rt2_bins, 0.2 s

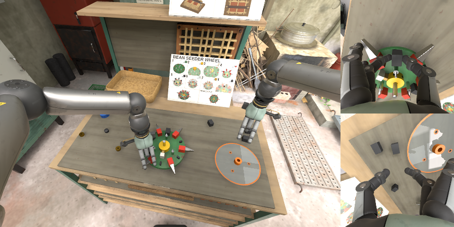R 594 -379 131, 0 1 -100, -90 44 1, 33, tips 0 -26 145, 23 102 129, 0 25 146, -23 101 131. L 494 118 60, 1 1 -100, 95 32 1, 22, tips 0 20 144, 23 -80 145, 0 -19 146, -23 -78 145. Base. Head 0 48. Camera 135 -2 732, 67 0 -75, 0 -100 0

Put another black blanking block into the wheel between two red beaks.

0 150 161 118 126 128 77 187 128 128 128 128 128 128 128 128 128 128 128 128 128 128 128 128 128 128 209 128 129 128 128 126 126 128 127 128 128 128 128 128 128 128 128 128
